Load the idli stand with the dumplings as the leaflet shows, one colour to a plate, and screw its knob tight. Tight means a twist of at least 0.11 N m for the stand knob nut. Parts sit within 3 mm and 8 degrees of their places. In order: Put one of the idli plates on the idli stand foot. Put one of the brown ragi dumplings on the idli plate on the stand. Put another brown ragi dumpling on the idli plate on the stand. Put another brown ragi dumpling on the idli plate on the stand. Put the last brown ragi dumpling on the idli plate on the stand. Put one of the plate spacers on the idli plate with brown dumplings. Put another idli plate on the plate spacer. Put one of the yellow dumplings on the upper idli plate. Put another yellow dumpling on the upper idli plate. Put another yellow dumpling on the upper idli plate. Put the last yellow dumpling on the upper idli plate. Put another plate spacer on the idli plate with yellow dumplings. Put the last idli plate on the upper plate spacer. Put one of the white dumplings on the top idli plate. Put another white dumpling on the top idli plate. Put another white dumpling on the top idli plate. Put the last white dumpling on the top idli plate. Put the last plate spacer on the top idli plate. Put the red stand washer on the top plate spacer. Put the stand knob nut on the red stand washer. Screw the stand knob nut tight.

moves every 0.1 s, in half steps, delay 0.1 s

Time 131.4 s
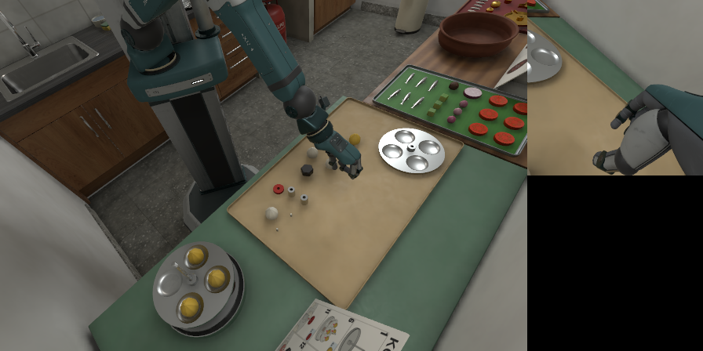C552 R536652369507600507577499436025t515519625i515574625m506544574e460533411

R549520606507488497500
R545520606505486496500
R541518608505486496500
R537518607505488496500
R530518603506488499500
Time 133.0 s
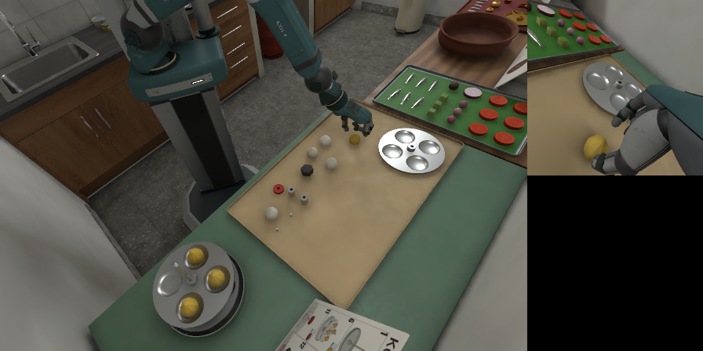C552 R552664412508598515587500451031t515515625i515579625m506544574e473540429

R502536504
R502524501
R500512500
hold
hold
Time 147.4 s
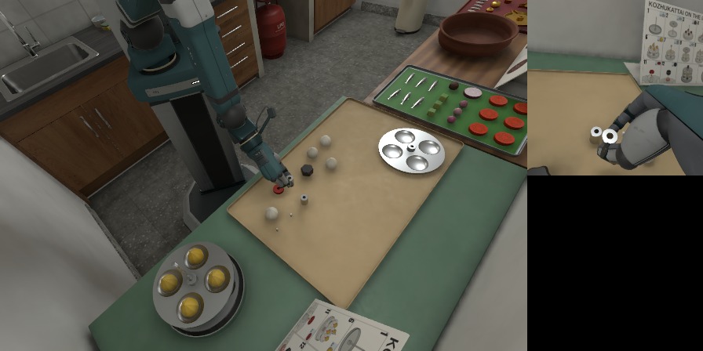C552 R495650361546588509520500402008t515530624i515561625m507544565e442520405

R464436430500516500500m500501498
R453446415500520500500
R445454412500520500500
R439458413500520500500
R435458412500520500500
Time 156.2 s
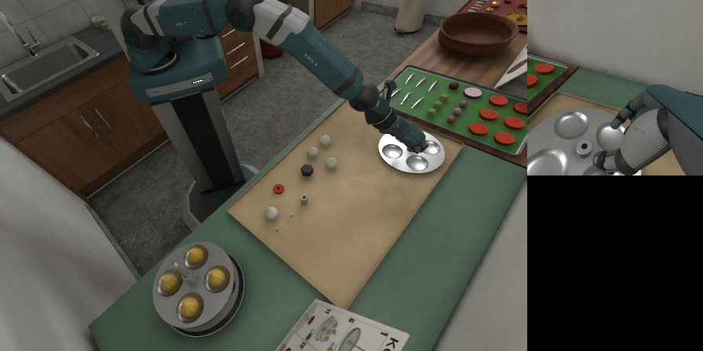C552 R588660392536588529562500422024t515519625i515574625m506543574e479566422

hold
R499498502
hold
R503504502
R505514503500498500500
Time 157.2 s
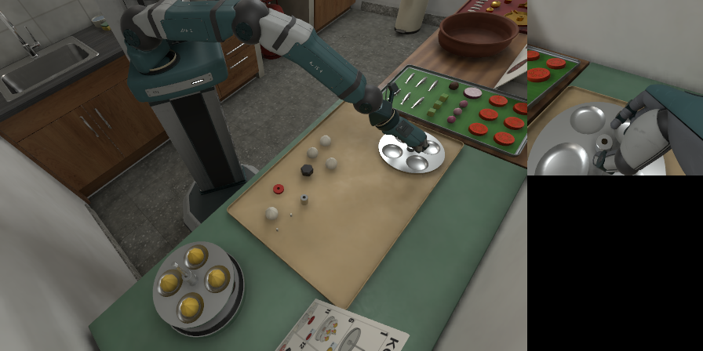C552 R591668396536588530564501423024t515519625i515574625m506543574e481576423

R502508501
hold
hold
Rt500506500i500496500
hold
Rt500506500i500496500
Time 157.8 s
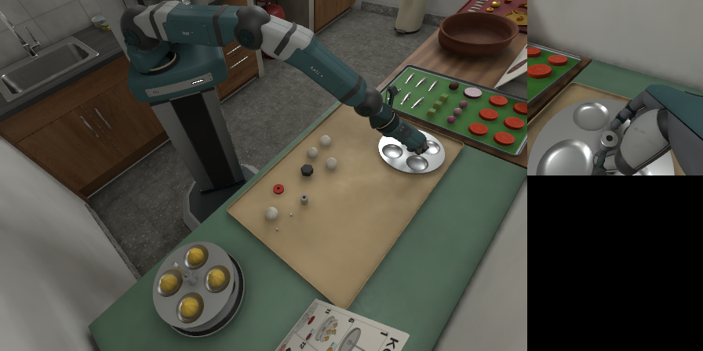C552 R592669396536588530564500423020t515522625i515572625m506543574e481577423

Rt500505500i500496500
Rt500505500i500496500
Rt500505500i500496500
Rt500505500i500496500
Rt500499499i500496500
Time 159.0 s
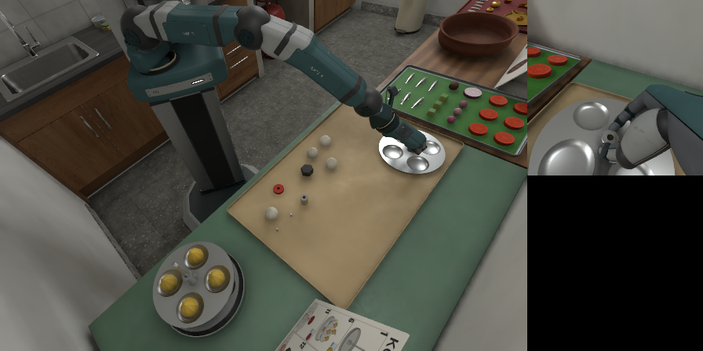C552 R592669396536588530564500423008t515531624i515565625m506544571e481577423

R500480500m500500497
R500460500
R500434500t502509498m500500497
R498414499
R491406489t503509498m500500497
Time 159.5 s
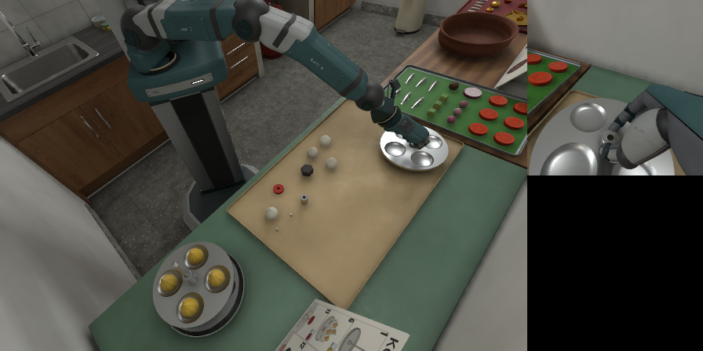C552 R592659396536588530564500423008t514532624i515565625m506544566e480566424

R481412474500504500500
R466432448500508500500
R449452427500512500500m500501498
R438468414500514500500
R432474412500516500500
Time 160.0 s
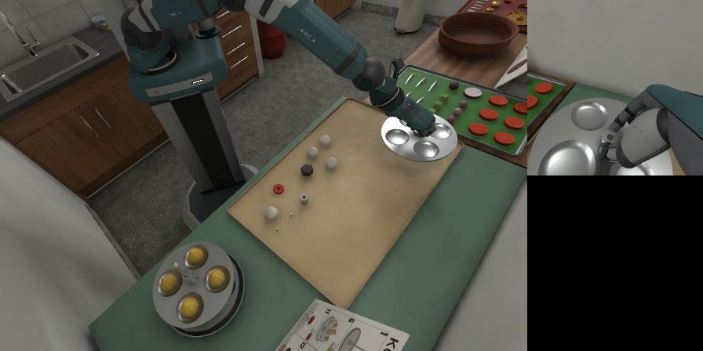C552 R583641384539588527558500419008t515532624i515565625m507544563e473549418

R429478413502516501500
R426478415500516503500
R423478415499516502500
R420476419500516500500
R416476421500516500500
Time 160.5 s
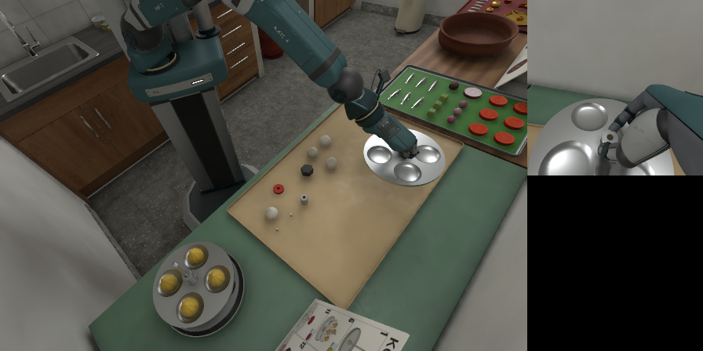C552 R564636361542588521546500411008t515532624i515565625m507545563e464538410

R414478424500516500500
R412478427502518501500
R410476431502518501500
R408476432499516502500
R406476435499516502500
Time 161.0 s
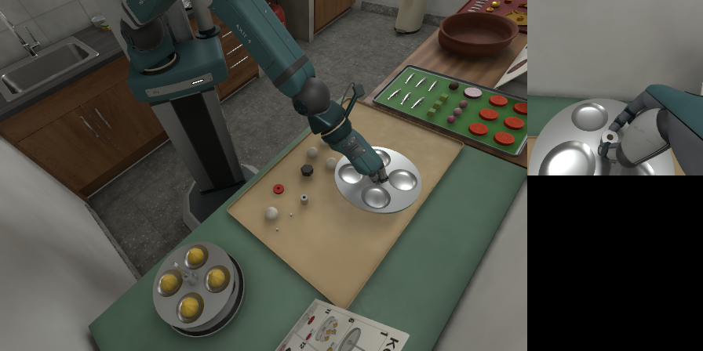C552 R542630342545588515531500405008t515532624i515565625m507545563e452529405

R403476440500518500500
R400476444500518500500
R398476447500518500500
R398476450502518501500
R398476454502518501500
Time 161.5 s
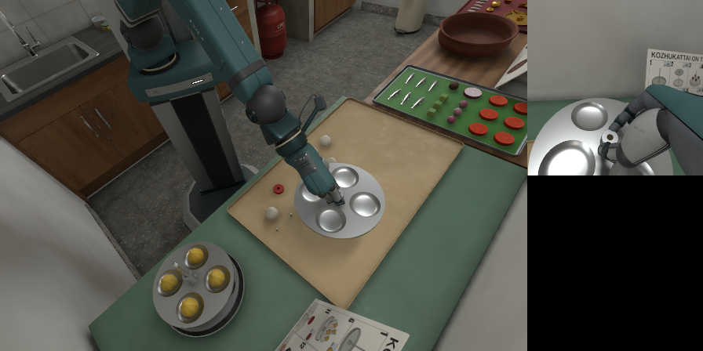C552 R516624327547588507515500401008t515532624i515565625m507545563e440520402

R395474457499518502500
R392474462499518502500
R390474465500518500500
R389476470502520501500
R389476473502520501500
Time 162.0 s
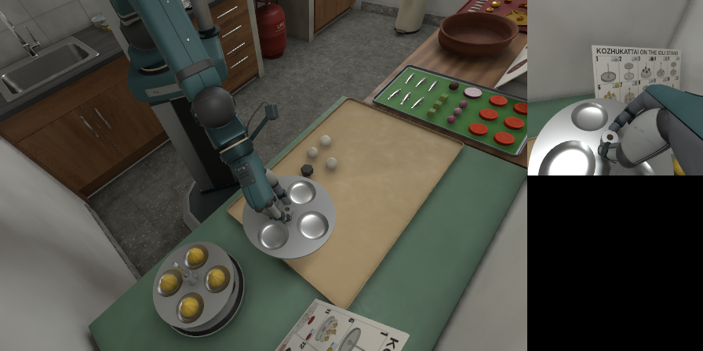C552 R489617317547588499498500400008t515532624i515565625m507545563e427513403

R390476475500520500500
R391478474499518502500
R398486467500518503500
R405496457502518501500
R413502450500518500500
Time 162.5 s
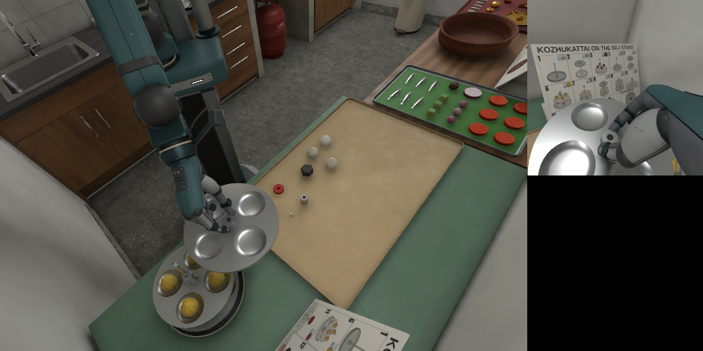C552 R462612310546588491481500402008t515532624i515565625m507545563e416509404

R418506449500518500500
R420508450500516500500
R422508454499514502500
R434504465499512502500
R453504476500510500500
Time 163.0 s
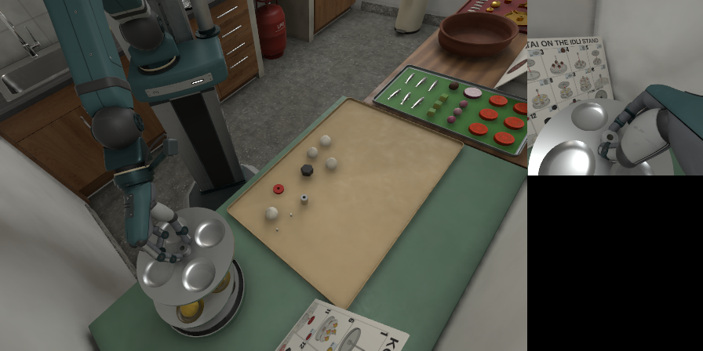C552 R442614297544588485467500406008t515532624i515565625m507545563e410512398

R474502489
hold
R496498499
hold
hold
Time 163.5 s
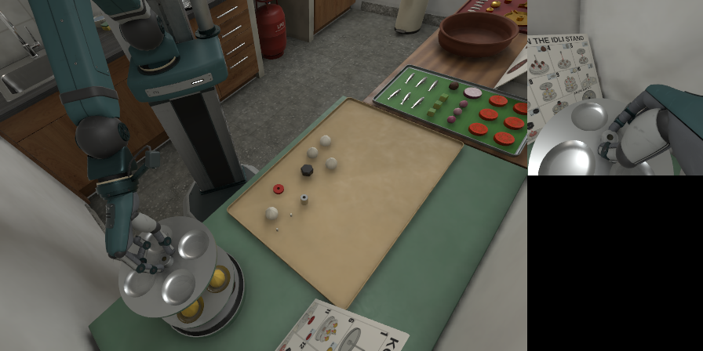C552 R437615295544588483463500407008t515532624i515565625m507545563e409512397

hold
R503508502
R504516505
R502522504
R502524501
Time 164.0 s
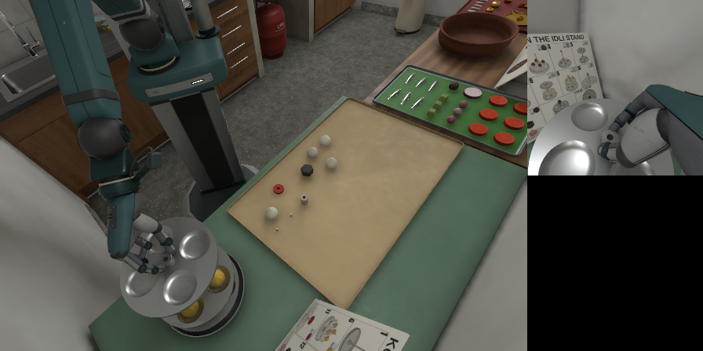C552 R438617295544588483464501407008t515532624i515565625m507545563e410513396

R500536500
R500550500t501508497i502490497
R500562500
R500564500
R499550502
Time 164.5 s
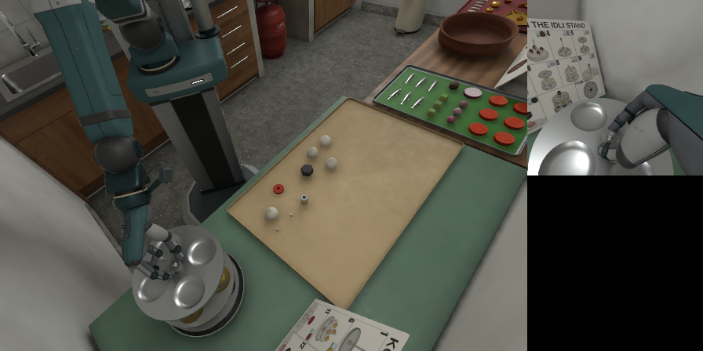C552 R438629295544588484464501407008t515531624i516564625m507545563e411520389

R499532502
R499514502
hold
hold
hold
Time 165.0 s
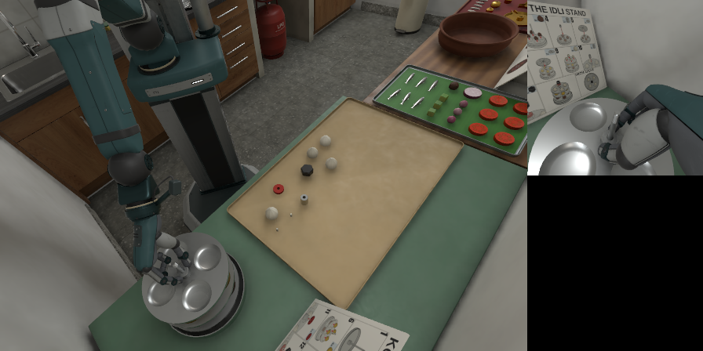C552 R438636295544588483464501407008t515531624i516564625m507545563e412522387

Rt500505499i500495499
Rt500501500i500499500
Rt500498500i500502500
hold
hold
R500500500
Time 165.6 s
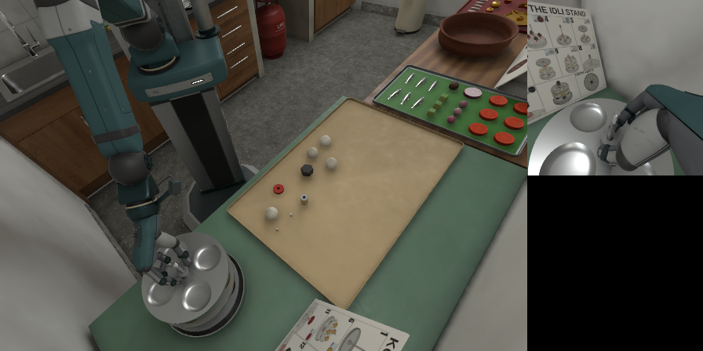C552 R438635295544588483464500407012t515529624i516567625m507545563e412522387

R494494501
R484480506500502500500
R473468507500502503500i500499500
R459464505501502506500t500498500m500499502
R459474493503496512500i499501500m500499506
R469496471506486519500t500497500m500499508
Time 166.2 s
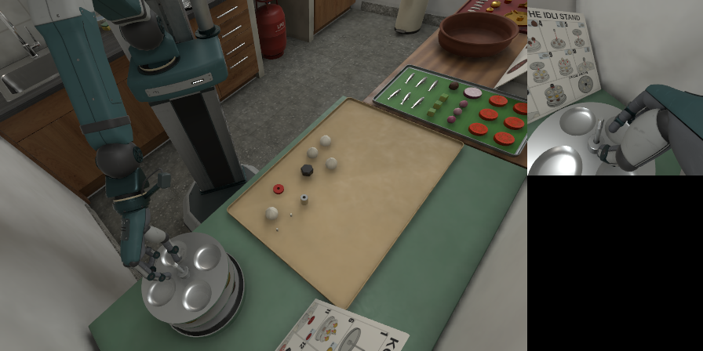C552 R431629296541590483463500407012t515528624i516566625m507544564e408518391

R483516456508478523500m500498505
R488530452508478523500m500500505
R492534463506482519500m500501504
R494534481503490510500
R494524498
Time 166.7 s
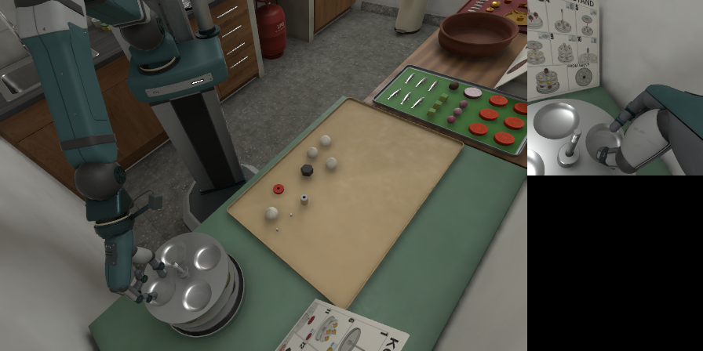C552 R427635287526596495479501402015t515526624i515568625m507543573e408526383

R491510513
R489502522t500499501
R488500523500502500500t500499501
R492500521
R494500518
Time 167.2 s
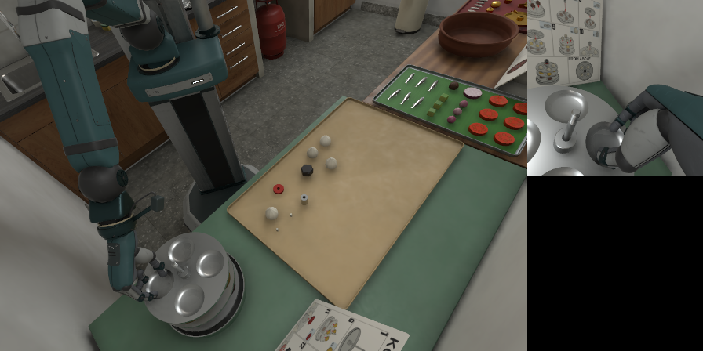C552 R424637291525597495478500402015t515525625i515568625m507543574e407524384

R496500517
R498500513
R500500510
R500500507
R499500504
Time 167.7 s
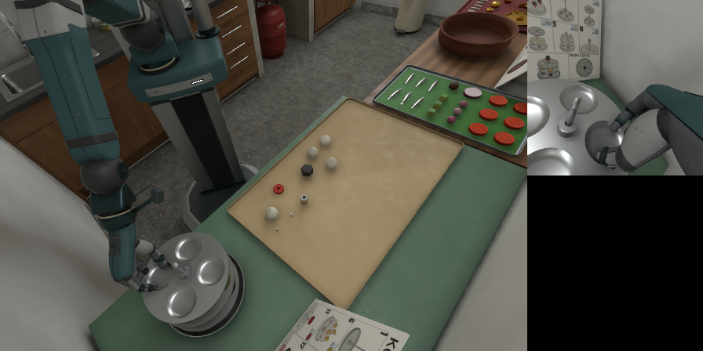C552 R424637294525597495478500402015t515526625i515568625m507543574e407523386

R500500503
R500500503
hold
hold
R502484501t500494500i500506501
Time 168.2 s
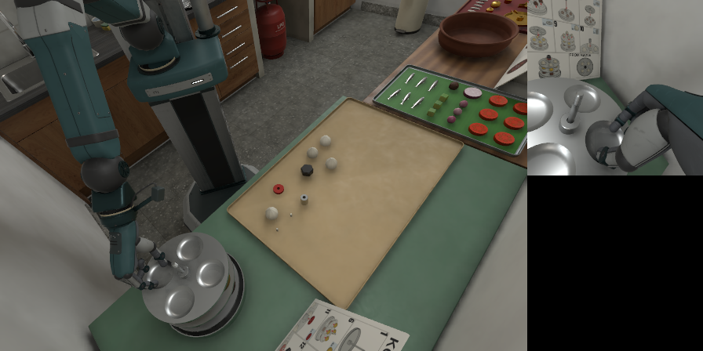C552 R424637295525597495478500402015t515525625i515568625m507543574e407522386

R507466507500498500500t500489500i500512501
R525460530500494500500i500510500
R546464553500490500500
R561472570500486500500
R564478580500484500500
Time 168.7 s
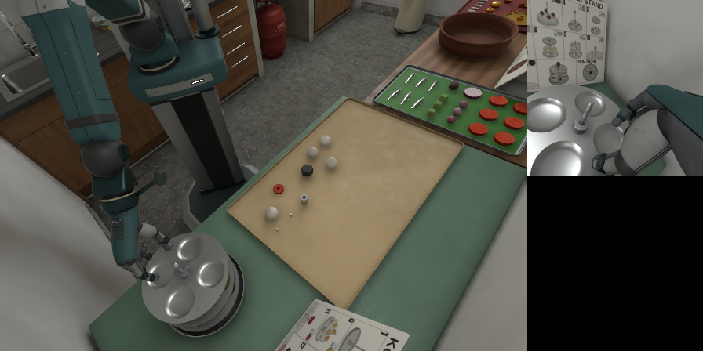C552 R430629303525597495483500401031t515515625i515579625m507544574e409514395

R562482586500484500500
R562484589502484501500
R564492585503480502500
R565504578503476507500
R563522560503472510500
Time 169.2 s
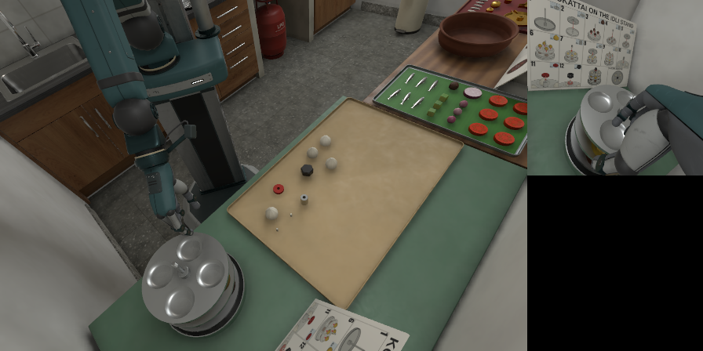C552 R446626325524597500499500400032t515515625i515579625m507544574e414506406

R561536541503468512500
R559546527504468515500
R557550523503468517500
R555550522503468517500
R553550523501468516500
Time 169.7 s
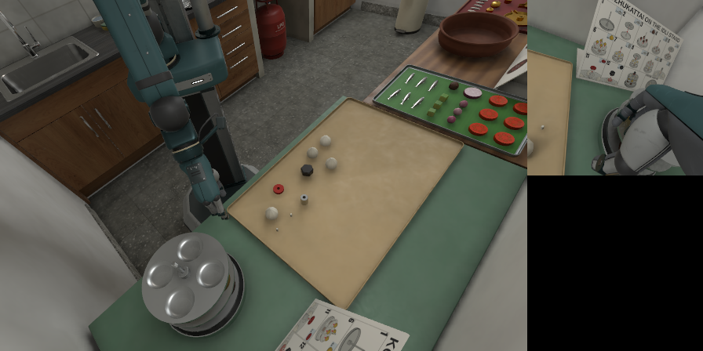C552 R459637334510599507527504404032t515515625i515579625m507544574e423512402

R553550523501468516500
R551550524501468516500
R552550527500466514500
R549548528500466514500
R548548529501468513500
